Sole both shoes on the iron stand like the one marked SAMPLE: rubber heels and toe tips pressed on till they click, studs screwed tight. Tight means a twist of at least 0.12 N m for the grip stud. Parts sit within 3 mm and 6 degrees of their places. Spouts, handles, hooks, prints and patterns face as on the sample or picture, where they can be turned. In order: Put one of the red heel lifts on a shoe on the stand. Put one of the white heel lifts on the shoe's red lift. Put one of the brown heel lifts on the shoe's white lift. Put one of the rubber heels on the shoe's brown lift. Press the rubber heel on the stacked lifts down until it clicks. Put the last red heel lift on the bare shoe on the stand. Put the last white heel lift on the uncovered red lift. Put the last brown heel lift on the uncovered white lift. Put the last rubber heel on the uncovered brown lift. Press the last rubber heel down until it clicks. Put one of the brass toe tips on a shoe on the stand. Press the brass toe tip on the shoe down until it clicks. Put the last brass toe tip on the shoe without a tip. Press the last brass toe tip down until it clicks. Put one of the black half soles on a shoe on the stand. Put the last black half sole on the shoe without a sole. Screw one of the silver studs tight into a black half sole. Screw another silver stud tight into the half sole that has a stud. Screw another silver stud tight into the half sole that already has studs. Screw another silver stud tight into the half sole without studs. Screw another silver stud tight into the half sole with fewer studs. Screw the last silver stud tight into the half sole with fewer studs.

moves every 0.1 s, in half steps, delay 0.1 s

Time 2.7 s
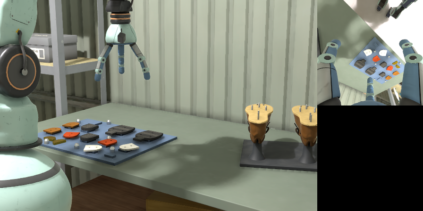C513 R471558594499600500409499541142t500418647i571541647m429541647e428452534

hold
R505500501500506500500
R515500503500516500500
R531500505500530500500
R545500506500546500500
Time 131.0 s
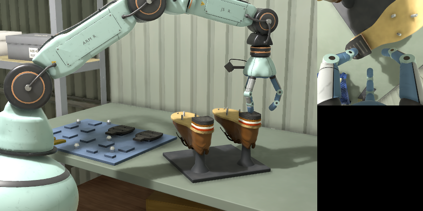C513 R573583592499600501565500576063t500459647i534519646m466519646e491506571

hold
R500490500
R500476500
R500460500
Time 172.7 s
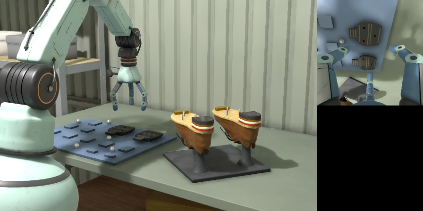C513 R470602674500600499589501546100t500441647i550529647m450529647e445491606

R464542518503512501500
R471544514500510500500
R480544509500508500500
R489542504
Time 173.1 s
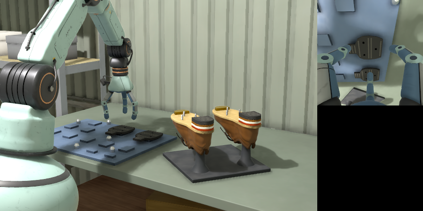C513 R463611678500600500593500538100t500441647i550529647m450529647e443495612

R495532503
R498518501
R500506500
hold
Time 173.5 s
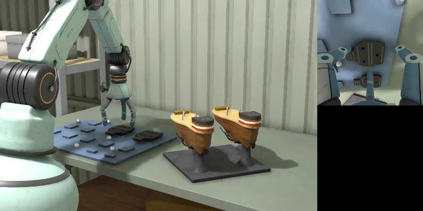C513 R461617679500600500593500537100t500441647i550529647m450529647e443499615

hold
R500500500
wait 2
R498510501
R498520501
R498530501
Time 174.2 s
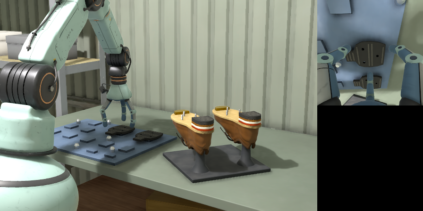C513 R461619679500600500593500537100t500441647i550529647m450529647e443499615

R498532501
R500524500
R500512500
R500504500
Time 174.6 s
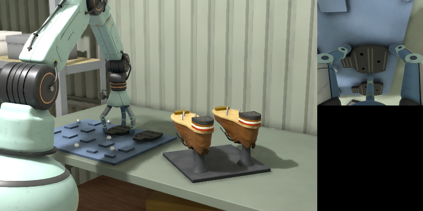C513 R461624679500600500593500537100t500441647i550529647m450529647e444503617

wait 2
Rt500506500i496498500m503498500
hold
Ri496498500m503498500
Ri496498500m499500500
